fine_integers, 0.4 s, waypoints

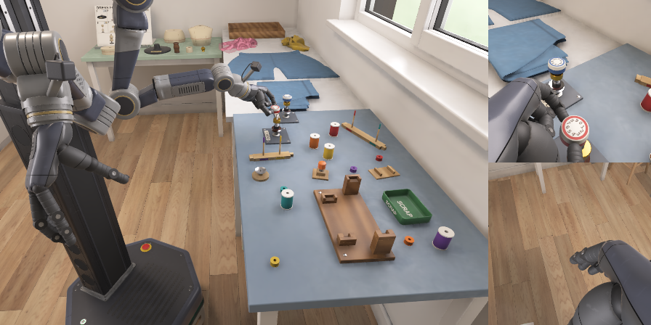R 347 -275 254, 52 20 -83, -15 -94 -32, 96, tips 15 -12 123, 21 106 124, 4 106 125, -13 107 122, -28 104 102. L 400 463 94, 64 6 -76, 8 -100 0, 17, tips 17 -24 108, 17 -67 109, 6 -45 63, -10 -43 56, -22 -42 51. Base. Camera 704 -524 591, -32 76 -57, 92 39 -1
34721,-27456,25430,-27509,3339,-7528,9600,1493,-1204,12306,2112,10565,12424,394,10633,12532,-1255,10668,12163,-2815,10435,10223,39991,46326,9353,-29177,-1192,-10700,1657,1722,-2426,10781,1718,-6704,10855,614,-4462,6294,-1009,-4318,5582,-2205,-4208,5080,0,0,0

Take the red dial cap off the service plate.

34712,-27447,25436,-27516,3335,-7542,9600,1492,-1201,12307,2112,10562,12425,393,10631,12533,-1256,10666,12164,-2816,10434,10224,33385,49255,4539,-29828,-1253,-9103,106,1731,-3727,10162,1926,-5412,10258,614,-4465,6284,-1020,-4343,5570,-2168,-4208,5070,-15,21,1
